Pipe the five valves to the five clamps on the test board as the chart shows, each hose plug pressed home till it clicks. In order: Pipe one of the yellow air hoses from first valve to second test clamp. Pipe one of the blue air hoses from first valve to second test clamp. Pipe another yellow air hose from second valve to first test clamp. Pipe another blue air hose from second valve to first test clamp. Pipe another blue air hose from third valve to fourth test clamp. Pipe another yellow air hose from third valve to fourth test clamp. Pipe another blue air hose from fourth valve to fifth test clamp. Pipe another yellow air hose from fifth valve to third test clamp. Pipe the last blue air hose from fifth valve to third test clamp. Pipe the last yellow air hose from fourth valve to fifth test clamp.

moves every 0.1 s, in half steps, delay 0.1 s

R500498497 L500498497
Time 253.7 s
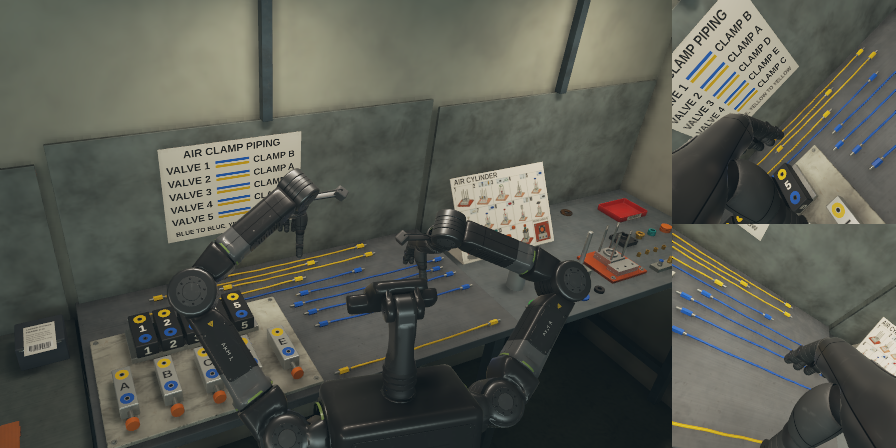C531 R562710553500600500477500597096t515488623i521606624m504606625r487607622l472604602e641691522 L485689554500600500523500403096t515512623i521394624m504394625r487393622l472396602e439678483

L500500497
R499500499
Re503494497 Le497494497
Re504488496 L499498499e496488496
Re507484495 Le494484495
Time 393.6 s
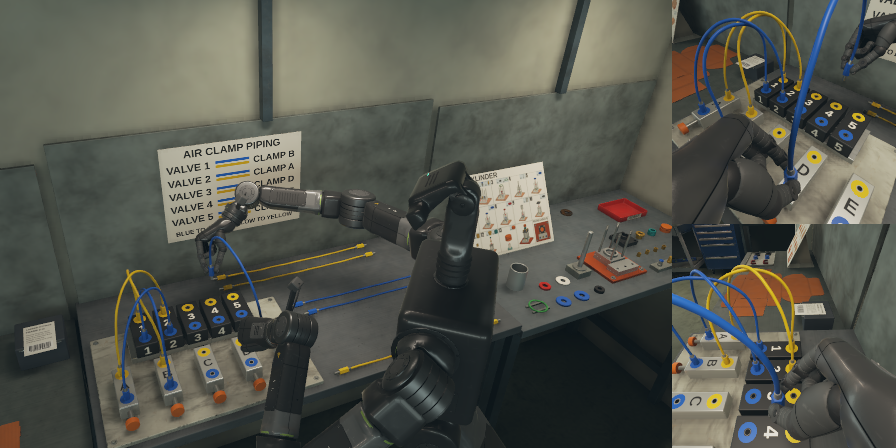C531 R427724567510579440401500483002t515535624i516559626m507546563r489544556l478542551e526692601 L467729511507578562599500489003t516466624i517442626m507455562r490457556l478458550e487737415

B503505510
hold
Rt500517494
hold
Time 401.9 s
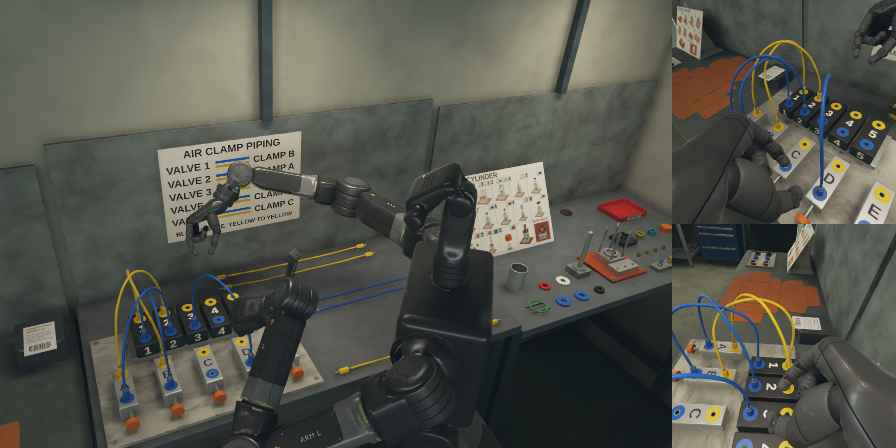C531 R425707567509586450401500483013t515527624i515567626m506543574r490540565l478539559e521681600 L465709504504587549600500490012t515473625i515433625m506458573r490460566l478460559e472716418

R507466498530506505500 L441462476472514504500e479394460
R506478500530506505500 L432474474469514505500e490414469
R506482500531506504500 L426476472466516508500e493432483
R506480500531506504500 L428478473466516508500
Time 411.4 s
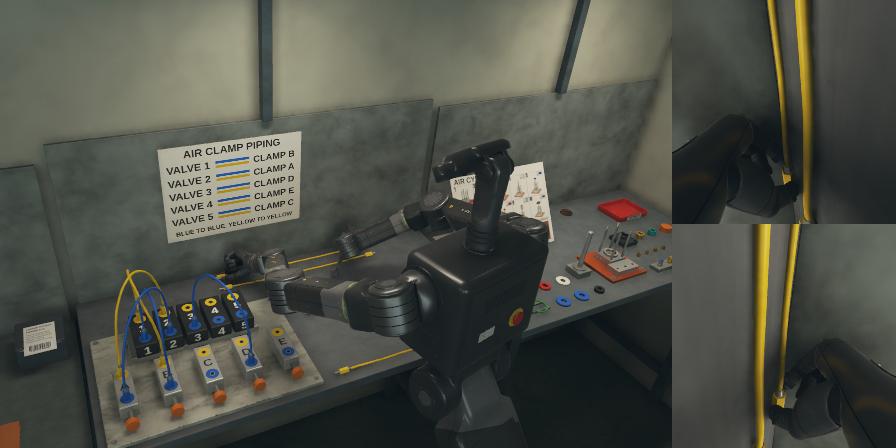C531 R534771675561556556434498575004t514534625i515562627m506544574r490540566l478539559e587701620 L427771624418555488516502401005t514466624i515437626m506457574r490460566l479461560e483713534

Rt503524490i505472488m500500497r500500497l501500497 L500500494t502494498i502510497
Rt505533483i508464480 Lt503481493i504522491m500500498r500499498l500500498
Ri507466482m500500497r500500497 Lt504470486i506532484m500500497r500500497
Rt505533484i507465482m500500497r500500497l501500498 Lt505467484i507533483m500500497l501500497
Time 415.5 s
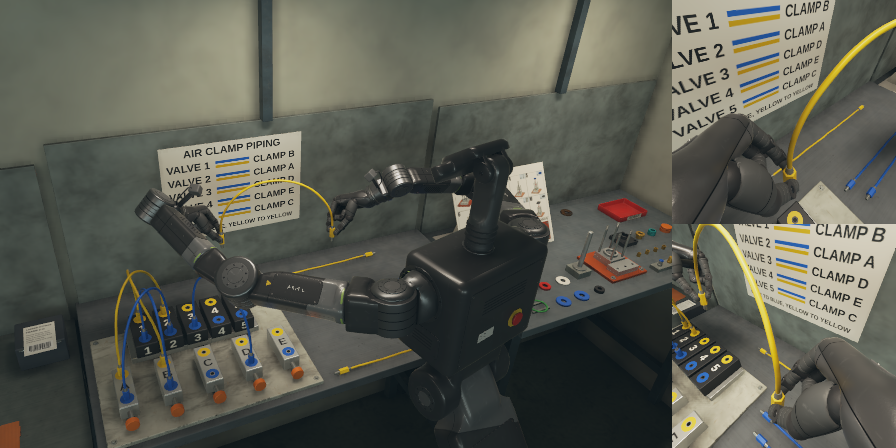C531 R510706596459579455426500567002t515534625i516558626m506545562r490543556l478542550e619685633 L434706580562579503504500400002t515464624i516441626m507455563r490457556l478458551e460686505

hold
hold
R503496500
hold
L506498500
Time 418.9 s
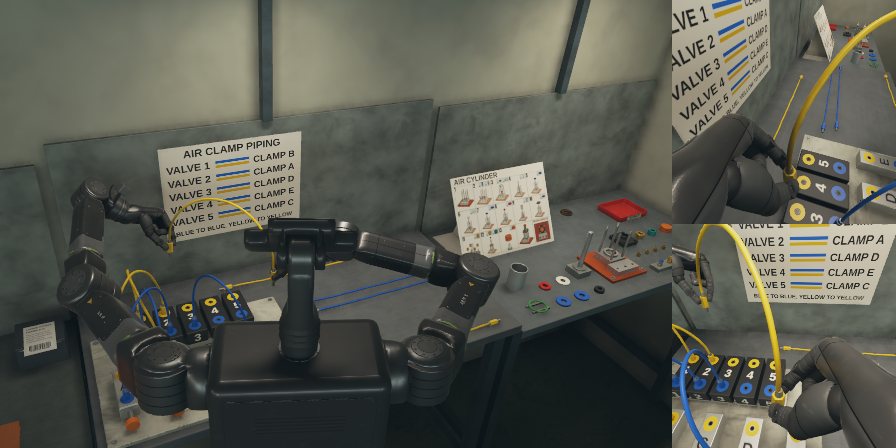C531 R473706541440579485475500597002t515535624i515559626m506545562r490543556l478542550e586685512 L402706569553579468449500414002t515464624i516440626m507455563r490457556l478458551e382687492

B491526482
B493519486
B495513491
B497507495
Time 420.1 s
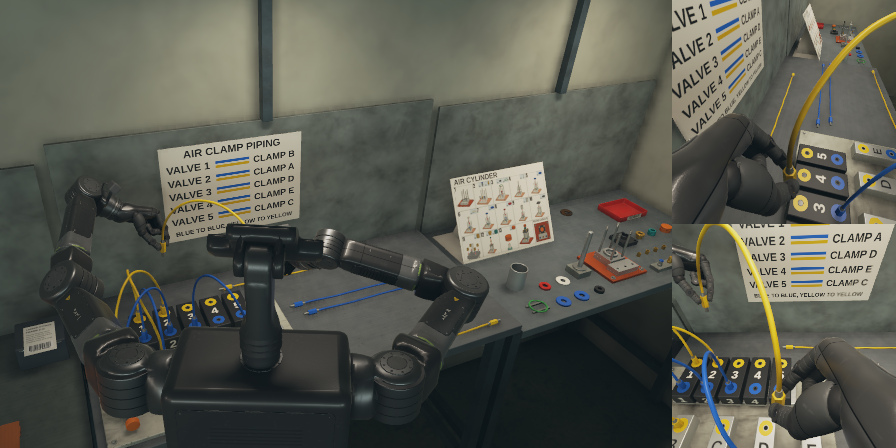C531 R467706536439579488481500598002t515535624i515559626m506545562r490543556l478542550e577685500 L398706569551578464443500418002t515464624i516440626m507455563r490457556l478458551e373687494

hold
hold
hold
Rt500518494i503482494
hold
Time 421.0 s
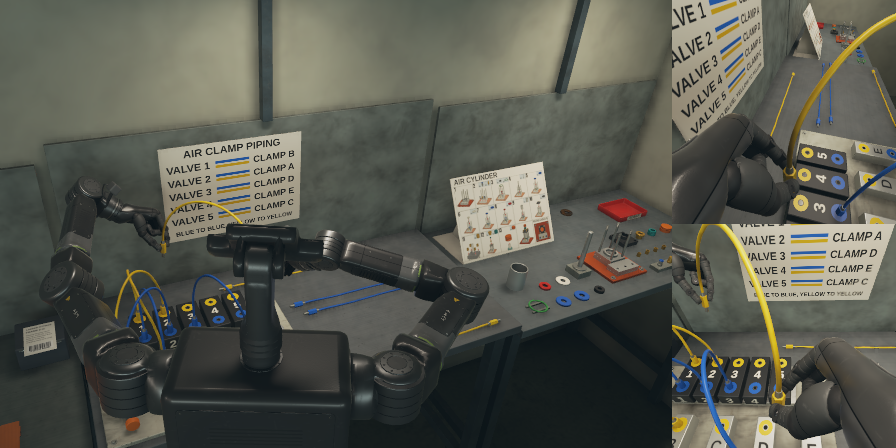C531 R467708536439579489481500598002t514535625i515559627m506545562r490543556l478542550e578685500 L398707569551578464443500418002t515464624i516440626m507455563r490457556l478458551e373687494

R500574497 L500556497
R499586499 L503564497503500500500
R492586500503502500500e493548496 L508566497
R477580501510502498500 L519564493507500498500
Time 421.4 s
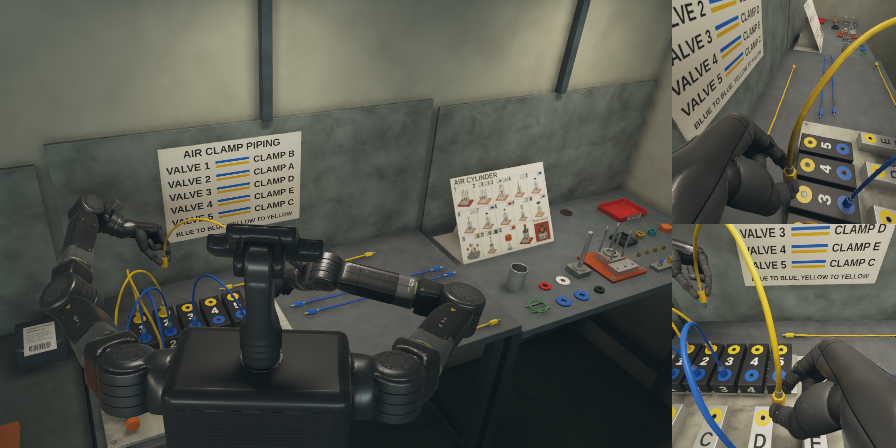C531 R467724536439579489481500598002t514535625i515559627m506545562r490543556l478542550e578694499 L398720569551579465443500418002t515464624i516440626m507455563r490457556l478458551e373693493

R466572505517500499500 L533562490511500497500
R455566505520500499500t501519493i503481493 L543560485514498496500
R452562505521500497500t502522491i504478491 L552560484515498495500
R461556505517500499500t503526489i505474489 L545556486514500496500e488544468
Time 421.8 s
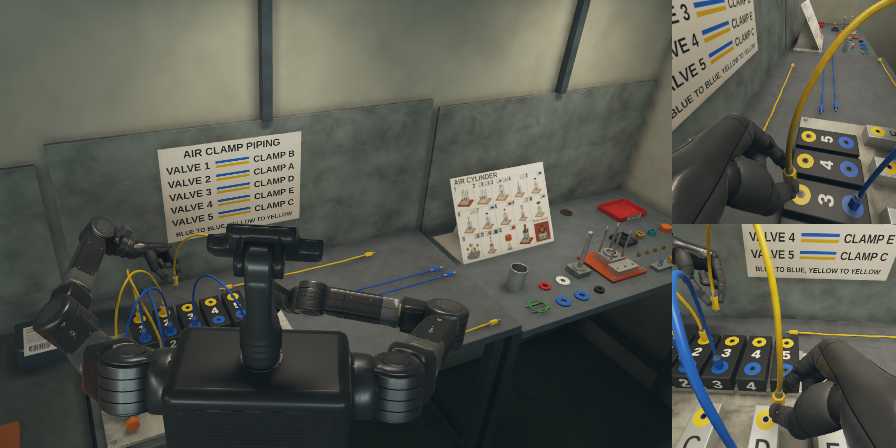C531 R459739538440580498481489598002t514536625i515559627m506545562r490543556l478542550e571705499 L405733567553580471443508418002t515464624i516440626m507455563r490457556l478458551e369704487

R475550504513502501500t503529487i505472487 L535552491511500497500t502484494e496532480
R489540501507502501500 L519542493
R497532497t502521492i504480492 L508532497
R501518499t502517494i502483494 L501516499
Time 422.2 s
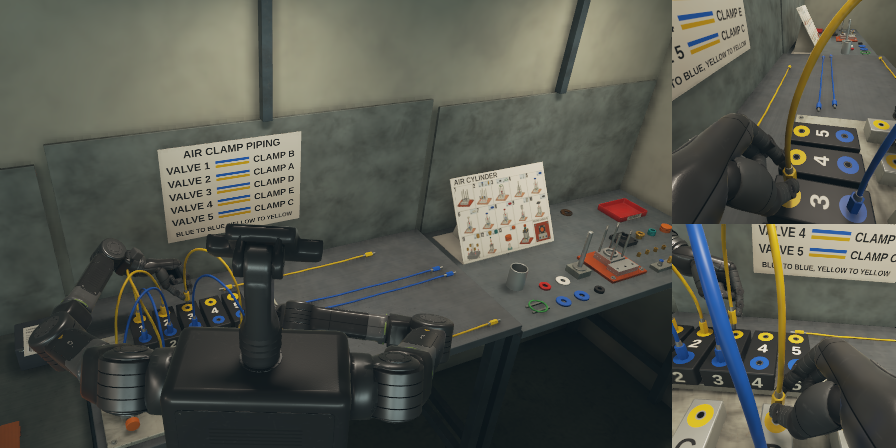C531 R453749539441580504482482597001t514536624i517558626m506545562r490543556l478542550e565715498 L411744566554580476444514419001t515464624i516440626m507455563r490457556l478458551e368712482

R501506499 L501506499
hold
hold
hold
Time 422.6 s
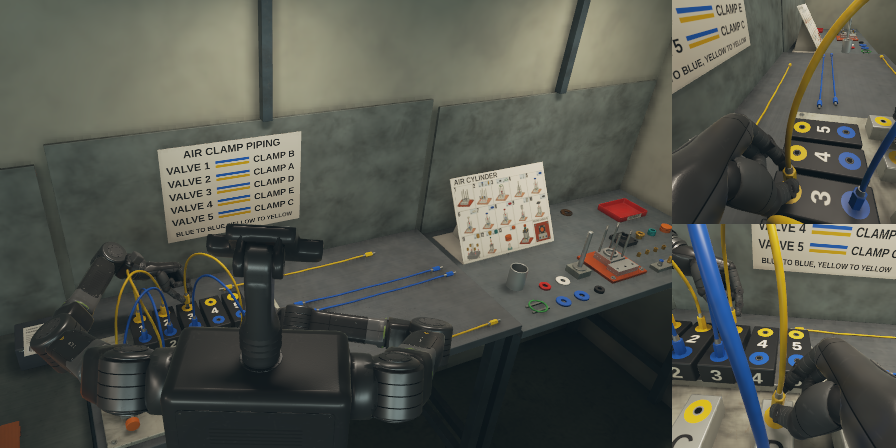C531 R453751539441580504482482597001t514536624i516559627m506545562r490543556l478542550e564717498 L411746566555580476444514419001t515464624i516440626m507455563r490457556l478458551e369713482

hold
hold
L503496500
hold
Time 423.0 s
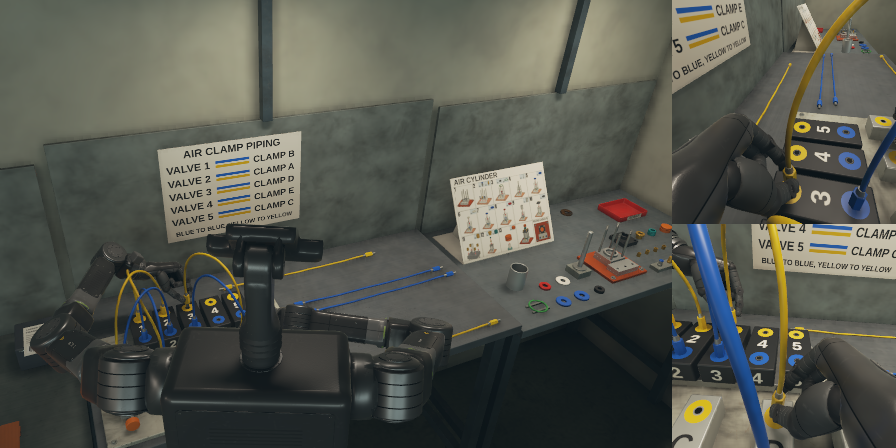C531 R453751539441580504482482597002t514536624i516559627m506545562r490543556l478542550e564717498 L411746566555580476444514419001t515464624i516440626m507455563r490457556l478458551e369713482

hold
hold
Rt504518494
R503498497
R504498496 L499498499
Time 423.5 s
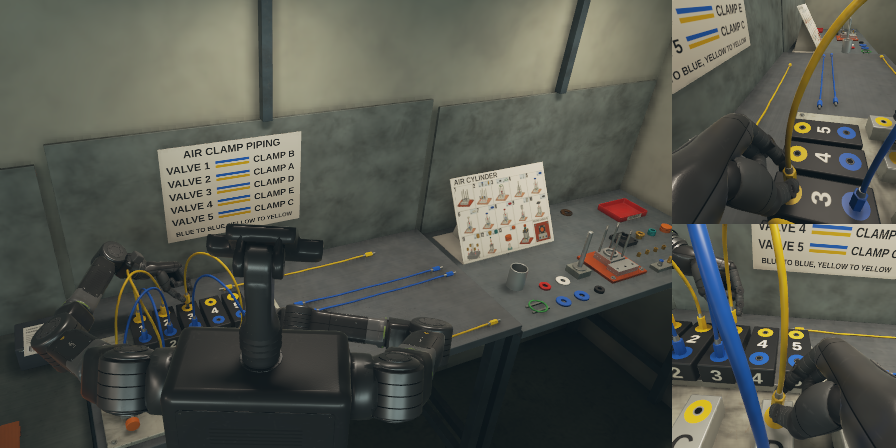C531 R453751539441580504482482597002t514535625i516559627m506545562r490543556l478542550e564717498 L411746566555580476444514419001t515464624i516440626m507455563r490457556l478458551e369713482

R504500496 L499502499
R504504496e501496501 L500506500
R501506499498500496500 L501508499501500501500
R497504503492500491500 L504504496504500504500
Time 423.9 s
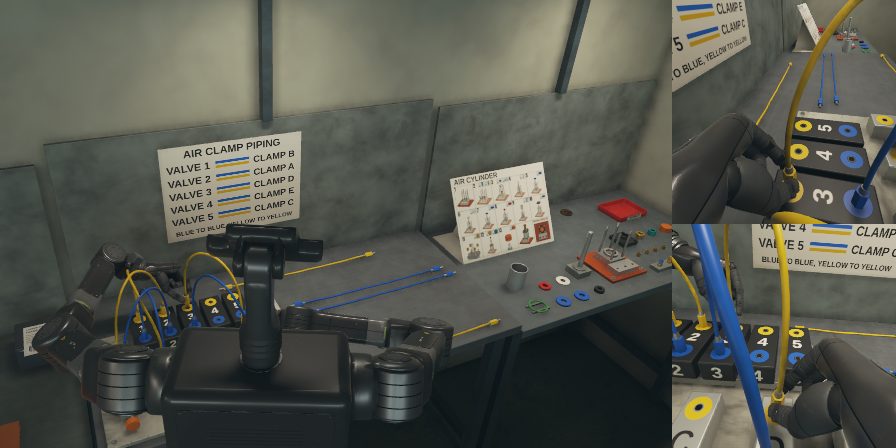C531 R454752539441581504482482597002t516535625i516559627m506545562r490543556l478542550e565717497 L410747566555580476444514419001t515464624i516440626m507455563r490457556l478458551e369713482

R496502502488500487500 L504500496506500505500
R499498501
R501498499 L503498497
hold
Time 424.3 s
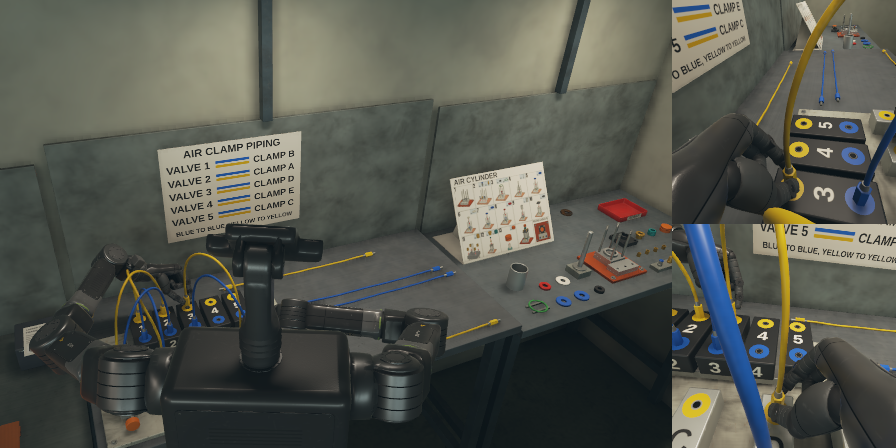C531 R453753539446584499481489598002t516535625i516559627m506545562r490543556l478542550e562713501 L410748566553582479443515419001t515464624i516440626m507455563r490457556l478458551e368713481

hold
hold
hold
R501506499501500499500 L501504499501500501500
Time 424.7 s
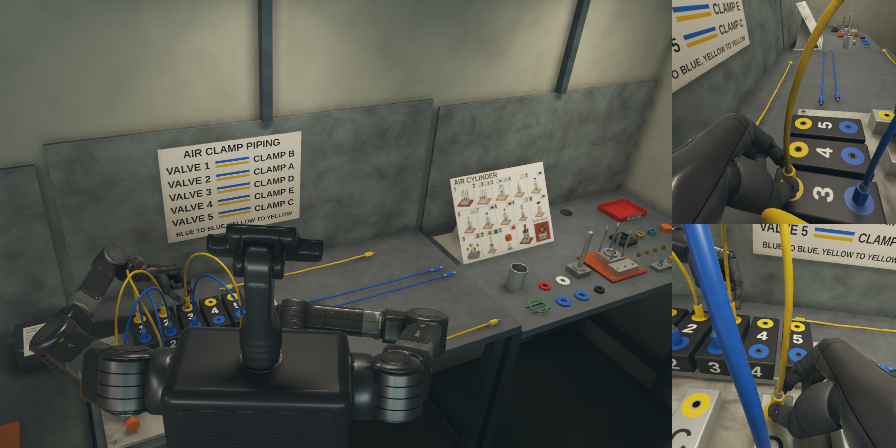C531 R453753539446584499481489598002t516535625i516559627m506545562r490543556l478542550e562713501 L411748566553582478443515419001t515464624i516440626m507455563r490457556l478458551e368713481

R500514497 L503512497
R501516496501500499500t501520492i502482493 L503514497
R503514497t501523491i503478491 L501516496t501481493i503519493
R503514500t501525489i504475489 L500516497t501478491i503522491
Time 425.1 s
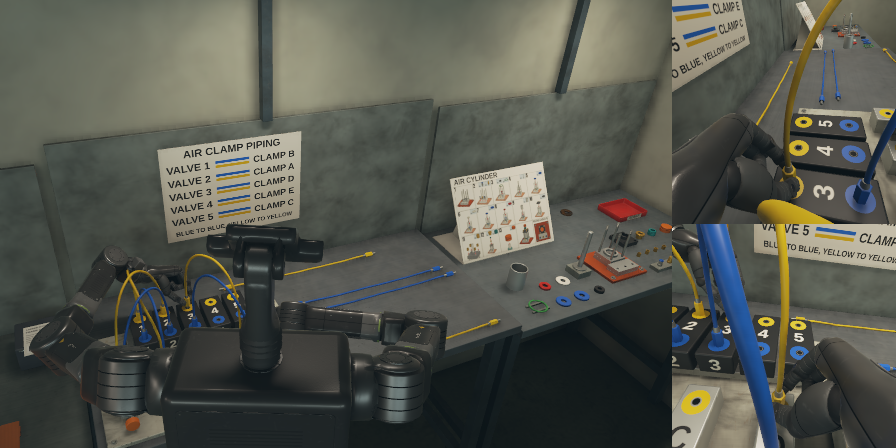C531 R453754539447585500481488597001t516536624i515559626m506545562r490543556l478542550e562714500 L411749566552583480443516419001t516463624i516440626m507455563r490457556l478458551e369714481

R503512500t502528487i506471487 L501514499t502475489i504525489
R504512498t502531485i506469484 L503516497t502473487i505528487
R503512500t502533483i505465482 L501520496t502470485i506531485
R501516499 L500526494t502469484i507533483
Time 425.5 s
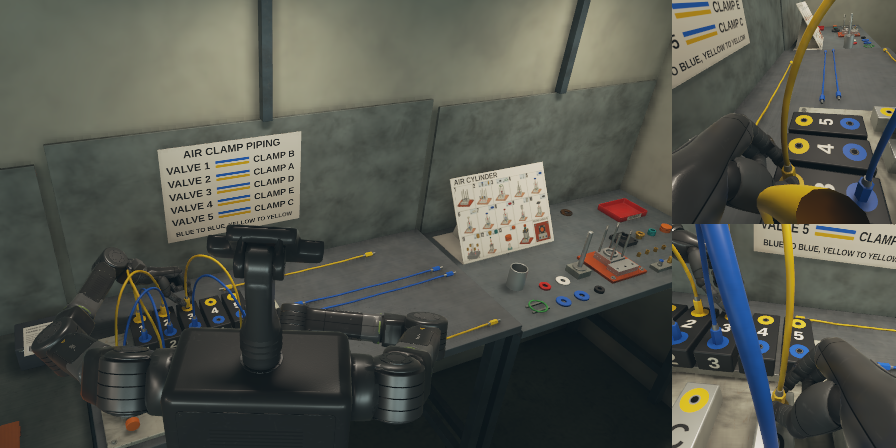C531 R453755539447585501481487597000t516537624i516559626m506545562r490543556l478542550e562715500 L410750566553582480444516419000t517462623i515440626m507455563r490457556l478458551e369714481

R501518499 L500532494
R504526498 Lt501471485
R504532498 L500526497t501472486i507535482
R504532498t503530485i507464481
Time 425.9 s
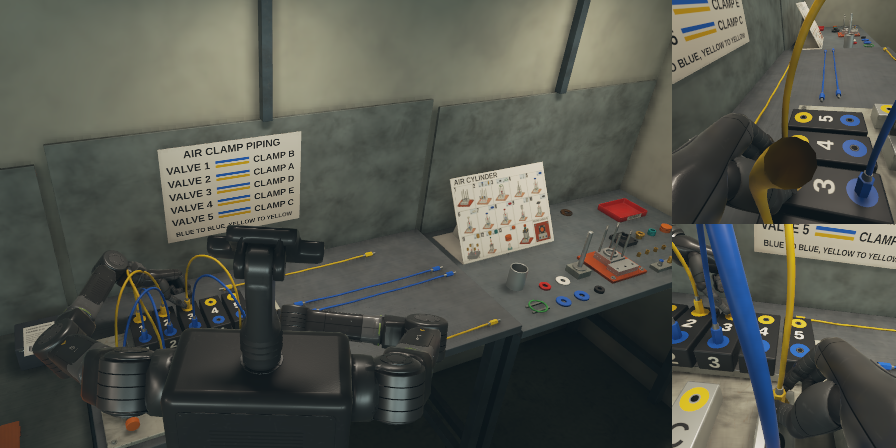C531 R453756539446584501481487597000t517538624i516560627m506545562r490543556l478542550e562715500 L410752566553582480444517419000t518461623i515439626m507455563r490457556l478458551e370715481

hold
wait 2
R503516500t500516494i503480493 L500514497t500475488i506532484m500500501r500501500l501501501
R503510500t501500500i500499500 L501508499t498489495i503518492m500500502r500501502
R501504499t500499500i500501500 L504502498t497506500i500501498m499500506r500501505l501503505
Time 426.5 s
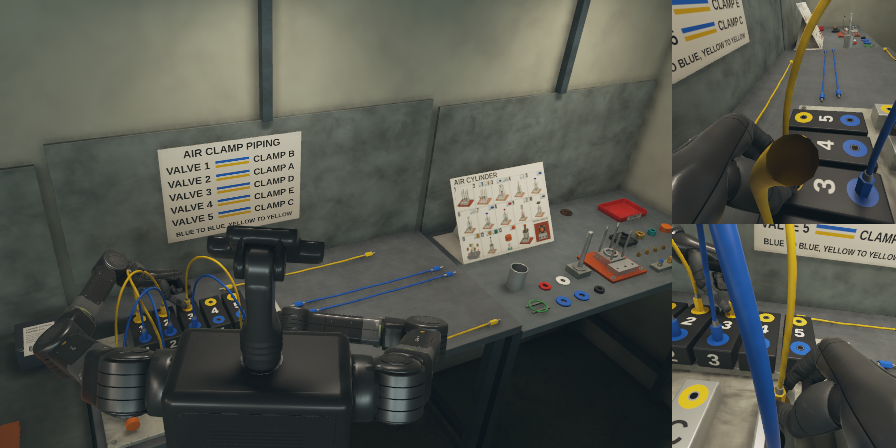C531 R453757539446584501481486597000t518538624i516560627m506545562r490543556l478542550e562716499 L410752566553582480444517419000t518461623i516439626m507455563r490457556l478458551e370715481

R503500497t500499500i500501500 L504498498t496511501i499494499m499501506r500502506l501502508
R501494499t499498499i500501499 L503496497500500503500t496511501i499493500
R504494498499500499500t500498499i500502499 L500494497500500503500t497510502i499493501m500500503r500500502l500500504
R510492501494500497500t498491500i499507499m500499504r500498504l501498503e506480508 L493492502493500505500t499507501i500498501m500500502r500500502
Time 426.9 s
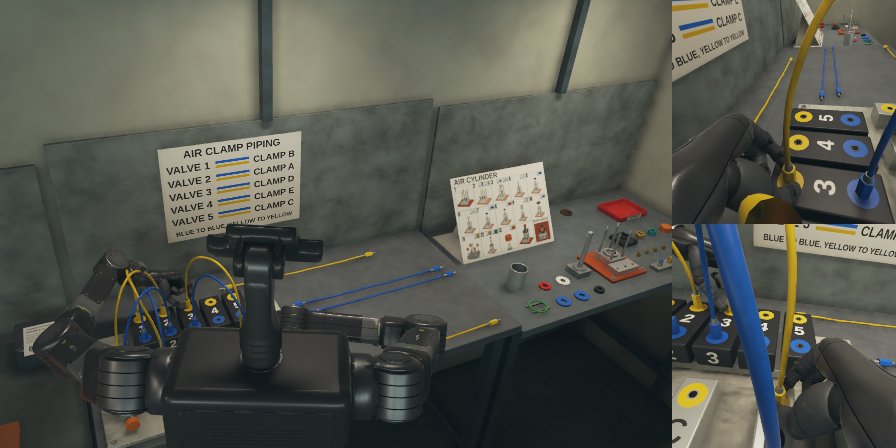C531 R453757539447585500481488597003t518536624i515563627m506545562r490543556l478542550e562716499 L411752566552583479443515419009t515470624i515435625m506456569r490459562l479461558e369715481

R521486503489500498500t498491501i500505499l500499503e513468509 L484486509488500508500t499506501m500500502
R537470504486500498500t498494501i500502499m500499508r500498507l501498506e529456507 L468466515484500512500m500500502r500500502
R549448499484500499500m500500504r500500504l500499503 L454444515484500512500t500501500m500500502r500500502
R553426489490500499500t499500500m500500502r500500504 L449426508488500508500t501497500m500500502
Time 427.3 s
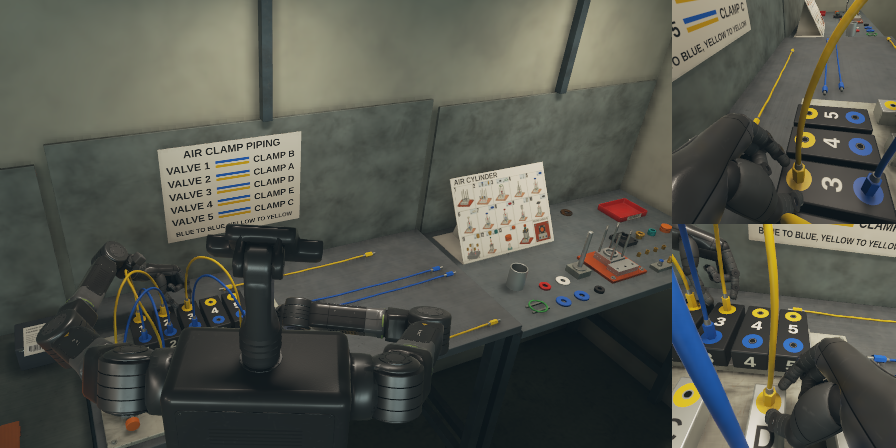C531 R457754540449586494481495598014t516527624i515568625m506544567r490541560l478541554e565710501 L406749568548584473443506418018t514477625i515433626m506456572r490459564l479461559e371711486

R553410480m500500502l500500502 L449412500t501496500m500500502r500501501
R544400478499498499500r500500502e544436493 L456402495
R536398481i500499500r500500502e532430497 L464398495m500500501
R522392490m500500502l501500502 L480400498
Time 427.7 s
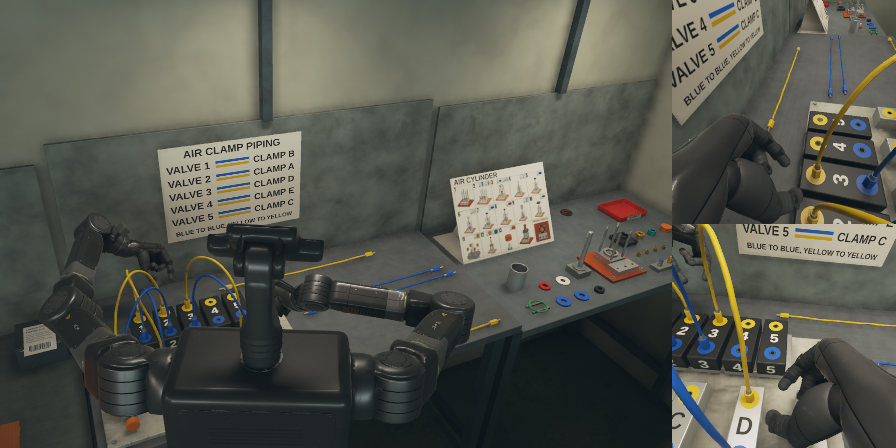C531 R468737536449585490481500598013t515527624i515567625m507544570r490541564l478540557e575699499 L396732569545584468443500418014t515474625i515433626m506456574r490460566l479461559e371699490

R511390497m500500502r500499501 L494402497
R504388498m500500502 L504406498
R507392498500500497500m500500502r500499501l500499501 L507412498503500503500e502452510
R527400503502504489500 L518418500508498509500e494460497
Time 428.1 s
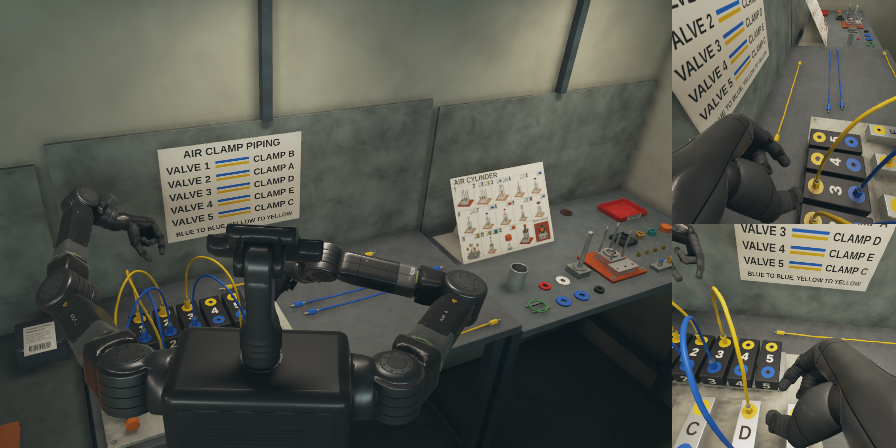C531 R470715535449586490480500598013t515527624i515567625m507544573r490540566l479540559e577686500 L393712569545584468443500418014t515473625i515433626m506456574r490460566l479461559e372689493

R551414508504506477500 L533422500512494519500
R569426513505508470500 L547430502517492526500
R573436514505508467500e509432484 L551436503519490530500
R562450512504508471500 L544450505516492525500
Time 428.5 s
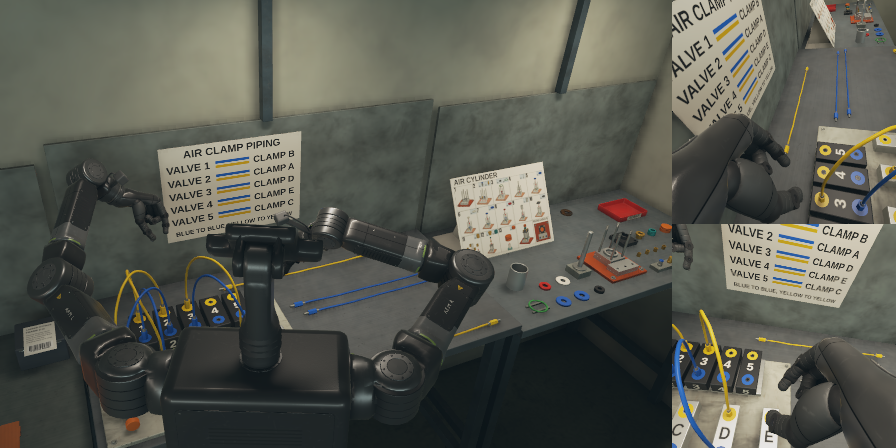C531 R480697537461592494484500599013t515527624i515567625m507544574r490540566l478539560e578672499 L398696570535591477446500416014t515473625i515433626m506456574r490460566l479461559e369682491

R546464509503506479500 L533462502511494518500
R524482506502502489500 L517480502506498511500
hold
L501498499500500500500
